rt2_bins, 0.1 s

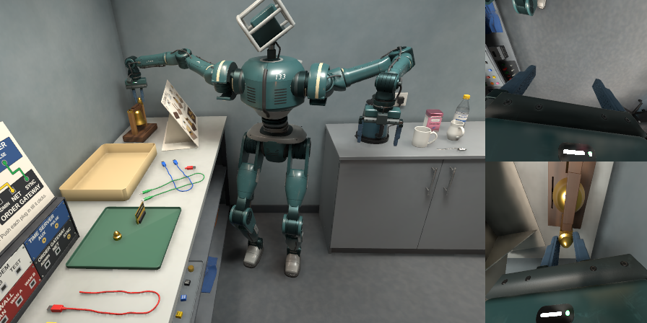R -55 -793 194, 0 -1 -100, 49 -87 1, 26. L 295 454 237, 0 0 -100, 0 100 0, 110. Base. Camera 1426 351 750, -82 -30 -49, -32 95 -4

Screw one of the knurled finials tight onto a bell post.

0 128 128 128 127 127 89 208 128 128 128 128 128 128 0 128 128 128
